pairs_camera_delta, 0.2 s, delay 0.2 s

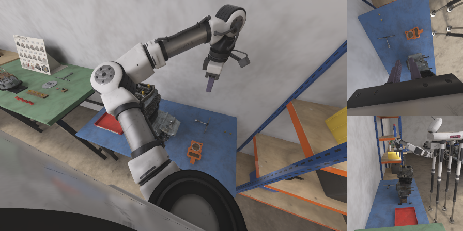R 155 -122 497, 0 63 77, -40 71 -58, 22. Base. Head 21 50. Camera 795, 0 -64 -77

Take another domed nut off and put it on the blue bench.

position x=-117 y=-7 z=+4 rotation rx=-0.4 ry=+6.1 rz=+7.9 | base forward=+0 left=+0 turn_left=+0.0 | head pan=+0.1 tilt=+0.0
